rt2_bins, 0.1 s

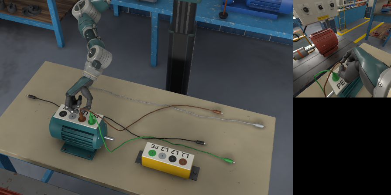R 725 -232 207, 59 33 -74, 49 -87 0, 1, tips 18 35 106, 18 58 108, 7 43 74, -10 40 66, -21 39 59. Base. Camera 1405 207 1163, -64 -18 -75, -27 96 0

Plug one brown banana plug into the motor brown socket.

0 128 128 128 128 128 128 253 128 128 128 128 128 128 127 128 128 128 129 128 128 128 128 128 128 128
